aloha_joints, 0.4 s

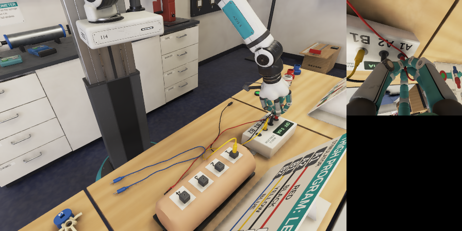R joints -34 70 68 24 26 -51, 633 439 99, 15 31 -94, 41 85 34, 9, tips 0 -9 147, 13 -4 147, 8 11 147, -8 11 148, -13 -4 148. Torso joints 861. Base. Camera 1012 -244 581, -71 40 -58, 52 85 -6
[-0.591, 1.219, 1.195, 0.417, 0.453, -0.884, 0.05, 0.000, -0.009, 0.147, 0.013, -0.004, 0.147, 0.008, 0.011, 0.147, -0.008, 0.011, 0.148, -0.013, -0.004, 0.148, 0.861, 0.000, 0.000, 0.000]

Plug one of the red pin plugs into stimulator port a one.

[-0.591, 1.220, 1.194, 0.416, 0.453, -0.883, 0.00, 0.000, -0.007, 0.146, 0.006, -0.002, 0.145, 0.001, 0.000, 0.144, 0.001, -0.001, 0.142, -0.005, -0.002, 0.145, 0.861, 0.000, 0.000, 0.000]
